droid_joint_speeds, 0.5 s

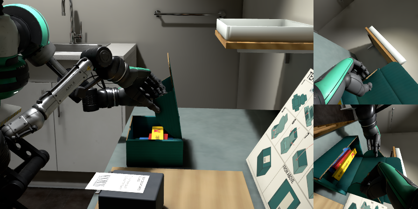R joints 44 43 -31 125 50 -65 -48, 536 -97 956, 73 -7 -68, 9 100 -1, 0, tips 15 32 124, 19 45 124, 4 44 124, -12 63 121, -28 48 109. L joints 42 32 -67 119 129 87 -7, 543 68 968, 92 -38 8, -38 -92 -1, 22, tips 16 -27 124, 20 -65 125, 4 -64 125, -13 -65 121, -25 -51 106. Torso joints 206. Base. Camera 583 -1133 1245, -4 96 -26, 100 5 1

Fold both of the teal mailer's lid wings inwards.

[-0.18, 0.09, 0.04, 0.12, -0.12, 0.18, -0.01, 1.00, -0.001, 0.002, -0.002, 0.000, 0.000, 0.000, 0.002, 0.002, 0.001, 0.000, 0.000, 0.000, 0.000, 0.000, 0.000, -0.05, -0.02, 0.01, -0.01, -0.02, 0.01, 0.10, 0.77, 0.000, 0.000, 0.000, 0.000, 0.000, 0.000, 0.000, 0.000, 0.000, 0.000, 0.000, 0.000, 0.005, 0.004, 0.000, 0.000, 0.000, 0.000, 0.000]
